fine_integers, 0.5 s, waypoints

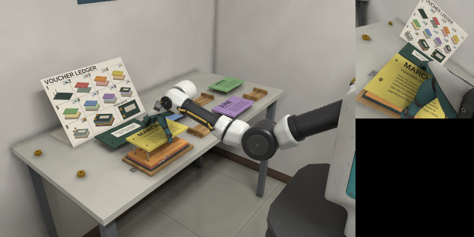R 701 -111 92, 4 8 -100, 100 0 4, 96, tips 15 -22 118, 22 114 119, 4 113 122, -12 114 118, -28 106 101. Base. Camera -1 562 651, 59 -67 -45, -76 -65 -2
70053,-11123,9246,-22035,-21985,-1256,9600,1492,-2225,11786,2168,11411,11922,434,11321,12167,-1242,11355,11765,-2815,10589,10113,0,0,0

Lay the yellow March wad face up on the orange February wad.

70079,-11089,9214,-21930,-22070,-1271,9600,1307,889,12497,2073,9236,12484,467,9952,12355,-1226,10729,11955,-2824,10541,10078,5,-15,1
